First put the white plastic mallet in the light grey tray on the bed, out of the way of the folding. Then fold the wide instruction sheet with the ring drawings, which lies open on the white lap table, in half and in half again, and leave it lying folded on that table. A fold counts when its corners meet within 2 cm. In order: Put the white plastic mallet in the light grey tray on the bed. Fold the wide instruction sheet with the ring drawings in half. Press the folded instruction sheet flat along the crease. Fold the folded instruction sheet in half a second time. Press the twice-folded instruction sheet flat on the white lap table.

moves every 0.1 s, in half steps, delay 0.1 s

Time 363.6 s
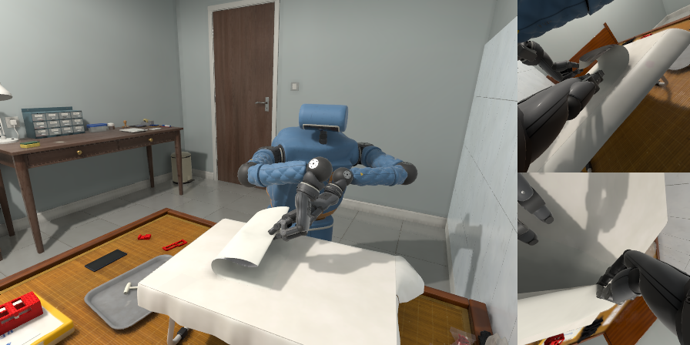C516 R514599428414551503535562430000t515538624i524551625m506544567r487542560e493573495 L548615476480596480568528568028t558397574i533357597m506348602r478356597e648579527

R507514499 L499440560
L500448552
R501498503 L502468533
L501486513
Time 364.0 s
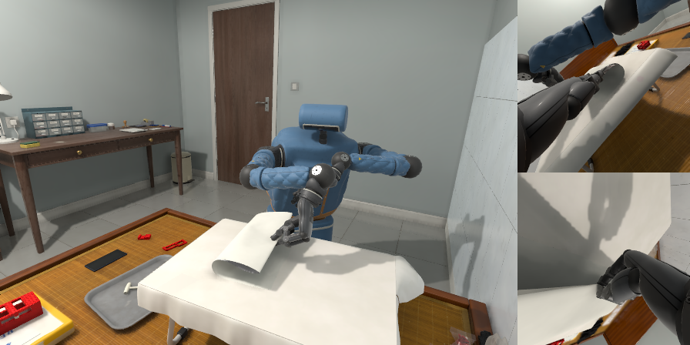C516 R515602427414551503534562429000t515538624i524551625m506544567r487542560e495575495 L549603489480596480568528568028t558397574i533357597m506347601r478356597e652572528

hold
hold
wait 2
R500496504 L499498502
R500494504
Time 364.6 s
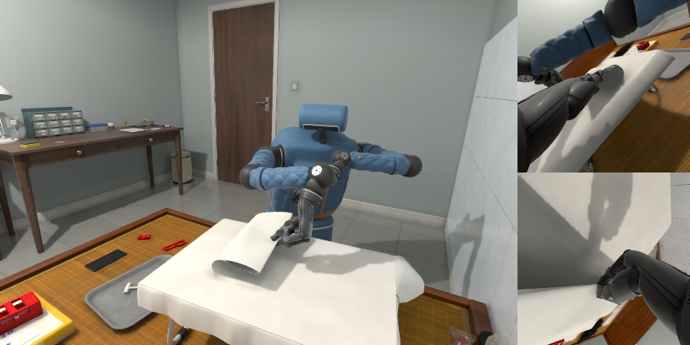C516 R515602427414551503534562429000t515538624i524551625m506544567r487542560e495575495 L549602489480596481568528568028t558397574i533357597m506347601r478356597e652571528

L499498502
R501496503
hold
hold
R503498503 L484494498497498501500
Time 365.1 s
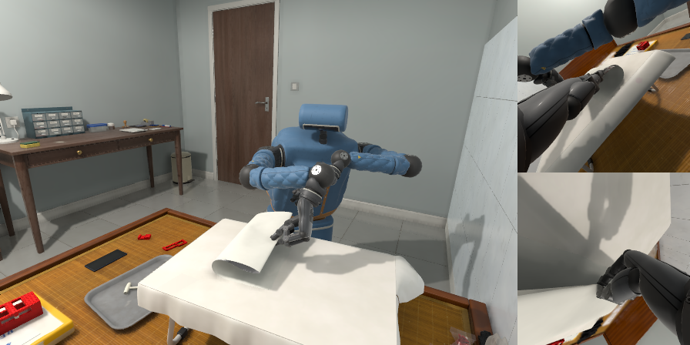C516 R515602427414551503534562429000t515538624i524551625m506544567r487542560e495575495 L548603489480596481568528568028t558397574i533357597m506347601r478356597e652572528

R507500505502498501500 L463492491497496501500e460496492
R509500504 L444490483497494501500e447486491
R511500505500496500500 L437490474497494503500e436474493
R511500505 L444496457497496503500e437482496
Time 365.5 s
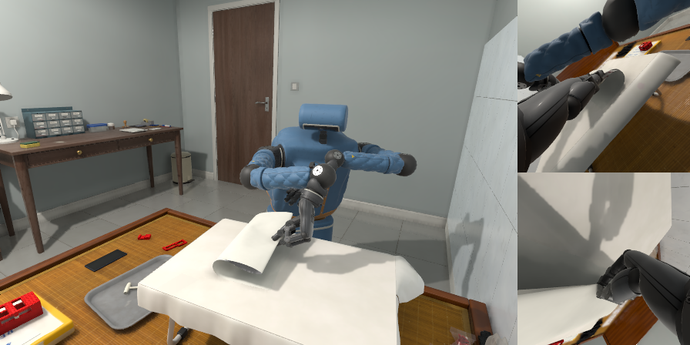C516 R516602428414550502535563430000t515538624i524551625m506544567r487542560e496575495 L539601486480596479565529570028t558397574i533357597m506347601r478356597e640568526

R509500504498498499500 L457502448
R509500504500498500500 L469510444499498502500
R507500503500498500500 L479520446
R505498504 L488528461
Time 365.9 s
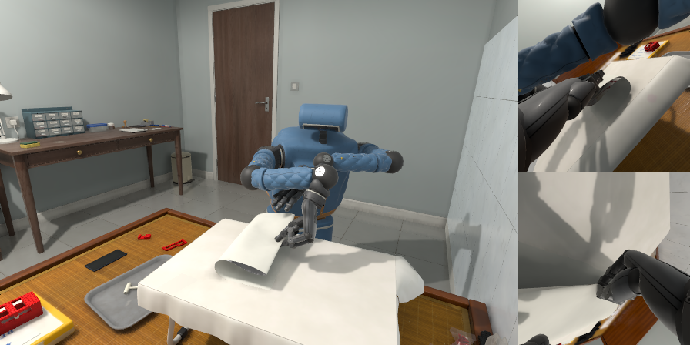C516 R518603428414551500536562431000t515538624i524551625m506544567r487542560e496576495 L530603475480595478564530571028t558397574i533357597m506347601r478356597e631568526

L494534478
L497536490497500501500
L499538497
L501532498
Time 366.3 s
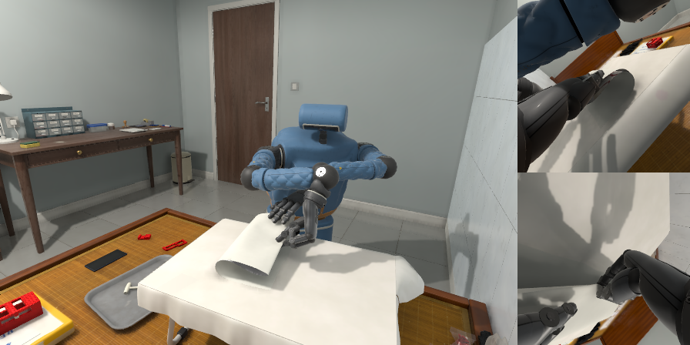C516 R519603428414551500537562431000t515538624i524551625m506544567r487542560e496576495 L528610469480595477564530571028t558397574i533357597m506347601r478356597e626573526

L500522500
L501510503
hold
hold
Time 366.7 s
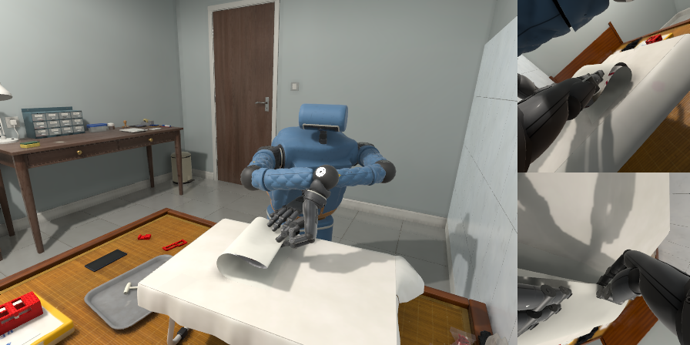C516 R519603428414551500537562431000t515538624i524551625m506544567r487542560e496576495 L527616468479595477564531571028t558397574i533357597m506347601r478356597e626577526

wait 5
Rt502508498i499494498m500500501
Rt502499499i501503500m500500504r500499503
Rt501489499i501514500m500500506r500499505
Rt501485499i501514499m500500506r500500506
Rt501485499i502519498m500500505r500500504
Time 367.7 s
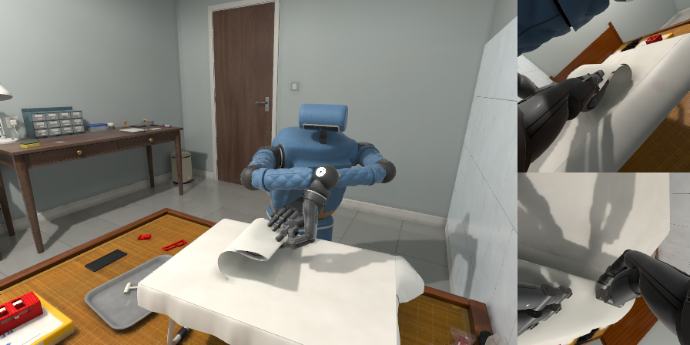C516 R519603428414551500537562431001t516533624i524557626m506544571r487540563e496576495 L528616468479595477564531571028t558397574i533357597m506347601r478356597e626577526

Rt501492500i501510499
Rt500498500m500500501
hold
hold
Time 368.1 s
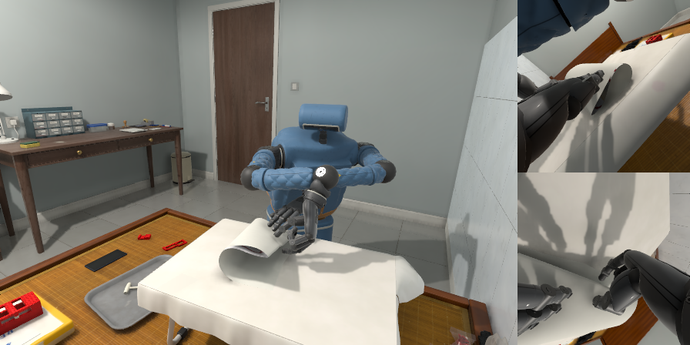C516 R519603428414551500537562431018t517523623i526570624m506544575r487541566e496576495 L528616468479595477563531571028t558397574i533357597m506347601r478356597e626577526

L503498503
R509488499 L503502503
R522474494 L502506501
R531456489497500497500 L501510503
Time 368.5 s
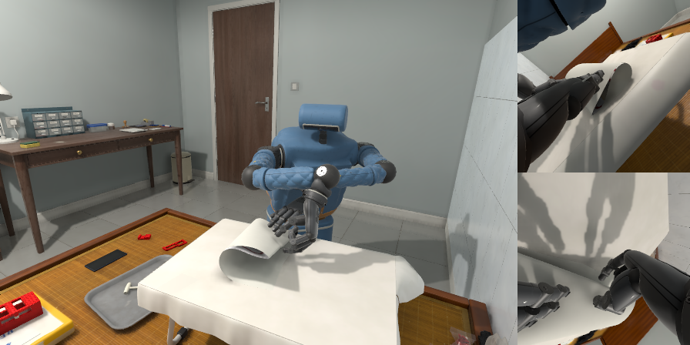C516 R520602427414551500537562431017t517523623i526570624m506544575r487541566e497575494 L528617468479595477564531571028t558397574i533357597m506347601r478356597e626577526

R528440485496500490500 L502514505
R512430486492500482500 L503516503
R493426486489498474500 L503518503
R474428489488498467500 L503522503
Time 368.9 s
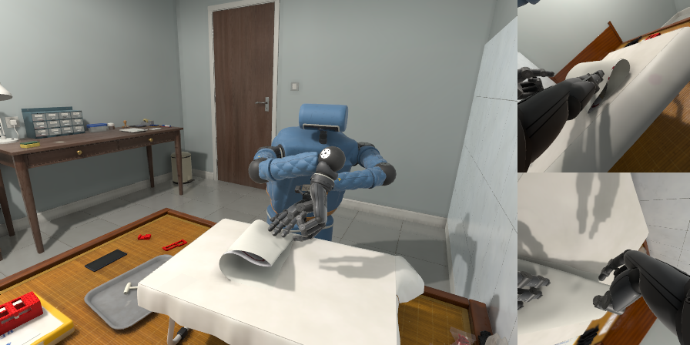C516 R524589423420559497543555428017t517523623i526570624m506544575r487541566e503569494 L528621468479595477563531571028t558397574i533357597m506347601r478356597e626580526

R466430493488500465500 L503524503
R457440495490500466500 L504522502
R446452499491498464500 L503520503
R434470508494496463500 L501520503
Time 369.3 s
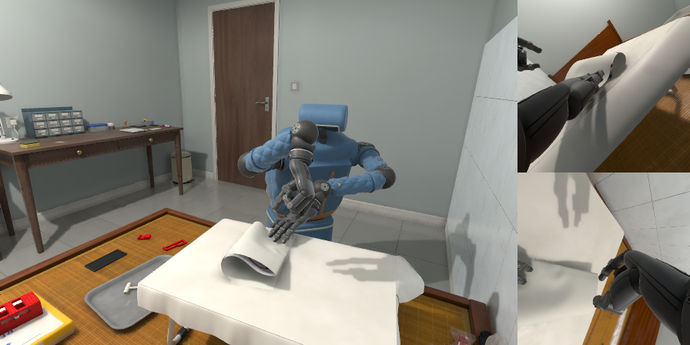C516 R516576421438578491556535425017t517523623i526570624m506544575r487541566e494564496 L528626468479595477563531571028t558397574i533357597m506347601r478356597e627583526

R426484513496494464500e420516526 L501516503
R421492513496494464500 L503510503i500501500
R419494514497494464500 L503510503m500502502
R418498516498492462500
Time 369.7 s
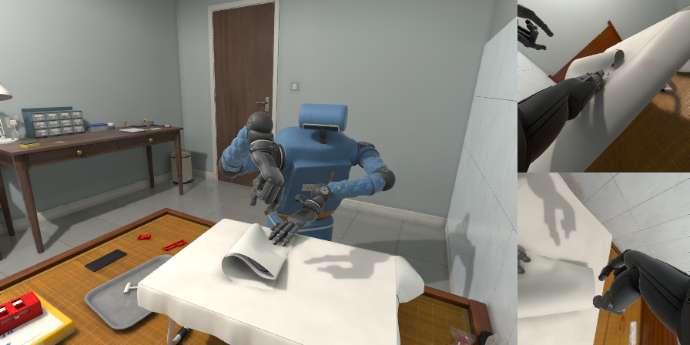C516 R500574423464592485566514426017t517523623i526570624m506544575r487541566e476567502 L528629468479595476563532570030t558397574i533356595m506345599r478355596e627586526

R417496518498492462500 Li500502503m500503504r500502502
R416504520498494467500 Lm500504505r500502503
R416514526500494470500 Li500503504
R415526532501492472500 Lm500504505r500503503
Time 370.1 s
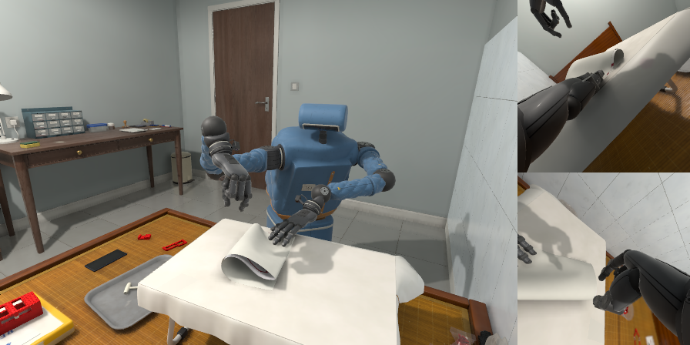C516 R482575427491598482571494430017t517523623i526570624m506544575r487541566e462572511 L528629468478594475563533570030t558397574i533356595m506345599r478354596e627587526

R413538538501492477500 Lm500505506r500503503
R414544540501492481500 Li500503503
R416544541501494481500 Lm500505506
R428540538502494484500 Li500503503m500505506
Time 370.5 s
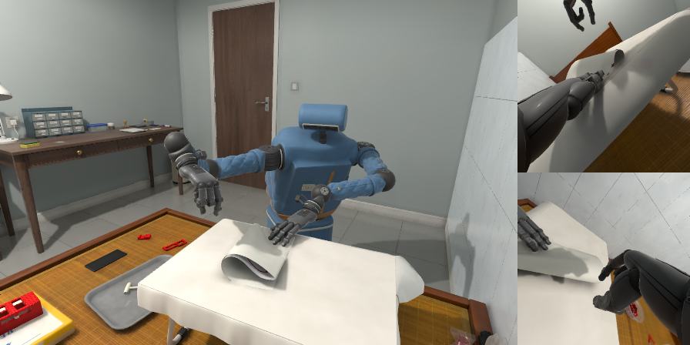C516 R461585437511598483573480435017t517523623i526570624m506544575r487541566e448579524 L528629468478594475563534570029t558397574i533357596m506346600r478355596e627587526

R444530531503494488500 Li500503504r500502503
R466518520501496492500 Lm500506506
Lr500503503
hold
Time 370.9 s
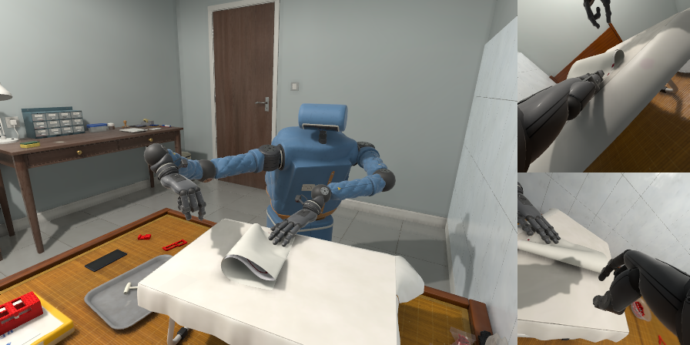C516 R453590441519597484574475437017t517523623i526570624m506544575r487541566e446580527 L528629468478594475563534570029t558397574i533357597m506346601r478356597e628587526

L503508503
R501498503 Lm500506506
Rt505502501i500504501m500500501
Rt529515498i502520501m500500515r500499507
R501496503t548535486i504544493m500529544r500508533 Li500502502r500502502
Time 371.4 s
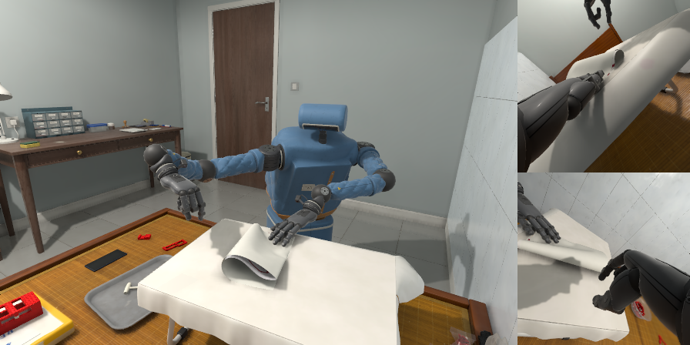C516 R453591441518597484574476437017t520524624i526573625m506543576r487540566e446580527 L528629468477594475563534570028t558397574i533357597m506347601r478356597e628587526

Rt547553469i507562475m500581543r497549552 Lm500506507
Rt521560457i505549474m500601513r492593531
Rt495548464i503524483m500577486r491594497
Rt487527479i501508492m500533482r494559477
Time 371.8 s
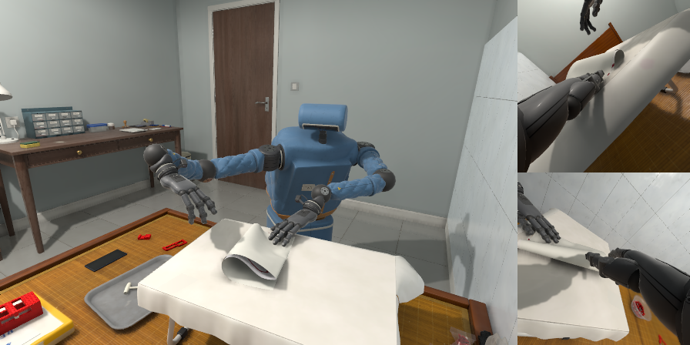C516 R453590441518597484574476437032t571590582i533638602m506639614r480623614e446580527 L528629468477594475563534570029t558397574i533357596m506347601r478356597e628587526

Ri501505495m500510491
Rt494504498m500507493r499505494 Lm500507507r500501502
R507502514t495503499
R520512536t496503499 Lm500507508
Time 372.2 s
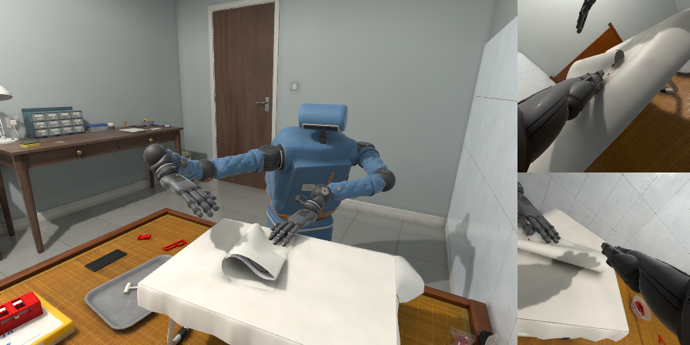C516 R453591441518597484574475437029t560601575i533643597m506651603r478643599e446580527 L528629468477594475563534570029t558397574i533357596m506347601r478356597e628587526

R532520559t498502499r500499500
R543526574r500499500
R548530583t501500500r500503496e457424614
R549532585t499500500e476422600
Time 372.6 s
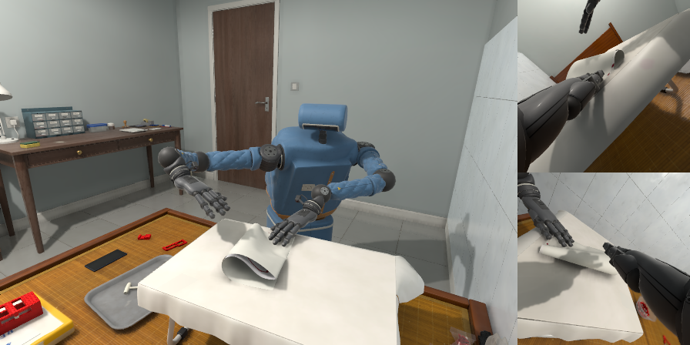C516 R461596454517597484574476437028t558603574i533643597m506653601r479639604e436575545 L528629468477594474563534570028t558397574i533357597m506347601r478356597e628587526

R547536584e489440584
R549538581t497501500 Lm500508508
R553540571t499501500i500501499
R557546562i500500499
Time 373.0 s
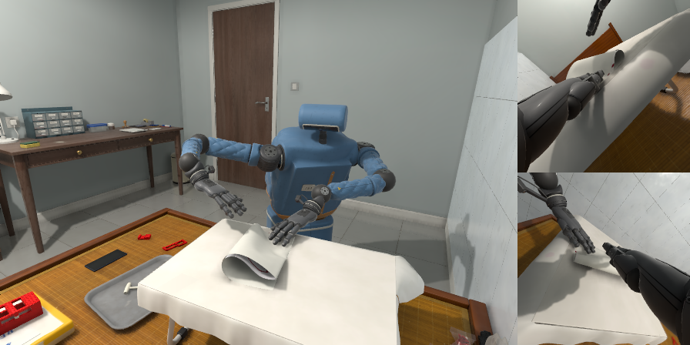C516 R472605472518597483574476437028t558603574i533643597m506653601r479641601e433560566 L528629468477594474563534570028t558397574i533358597m506347601r478356597e628587526

R547554548t502499500
R531562530
R515566517t499500500 Lr500502501
R505566509e494526482
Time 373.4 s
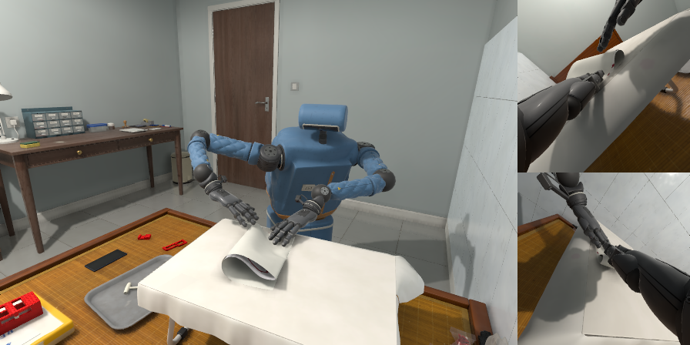C516 R481620481518597484574476437029t559603574i533643596m506653601r479641601e433557572 L528629468477594475563534570028t558397574i533358597m506347601r478356597e628587526

R498556504i500500501e494528482 Li500502501
R500546504m500498502r500503496 Li500501501r500501501
R501526503m500496505r500499500
R501490503i500498502m500495506r500498502
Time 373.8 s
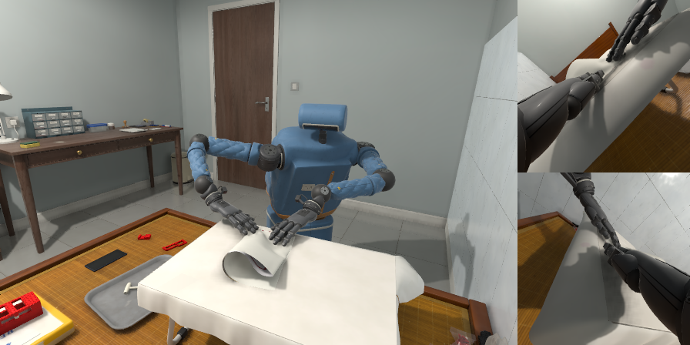C516 R481627481520596480572471437031t558603574i533644595m506657597r478647593e432561572 L528629468478594475563534570028t558397574i533358597m506347601r478356597e627587526

R501460498m500494507r500497502 Lm500508508
R498438488m500495505r500499499 Li500501501
R491438468m500499501r500499500 Lr500500501
R485460442i500501499m500502498r500499500
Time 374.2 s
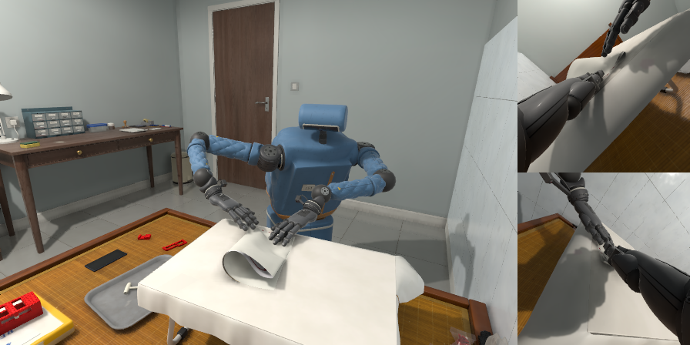C516 R480618478519597483573475437026t558603574i533642597m506650604r478642600e433558572 L528629468477594474563534570028t558397574i533358597m506347601r478356597e628587526

R484490435r500499500
R484518450r500504495
R485538472 Li500500501m500509509
R489554491
